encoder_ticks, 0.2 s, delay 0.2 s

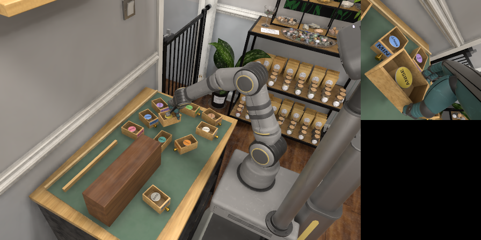R joints 17 23 6 112 -65 29 75, 498 -157 108, -13 -18 -98, 81 -59 0, 52, tips 13 8 105, 18 72 105, 3 73 105. Torso joints 481. Base. Camera 102 704 939, 29 -68 -68, -89 -45 7
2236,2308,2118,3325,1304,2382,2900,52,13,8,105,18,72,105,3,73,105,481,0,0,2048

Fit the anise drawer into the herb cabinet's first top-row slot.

2300,2262,2212,3327,1403,2291,2620,38,15,36,99,18,53,103,3,63,104,481,0,0,2048
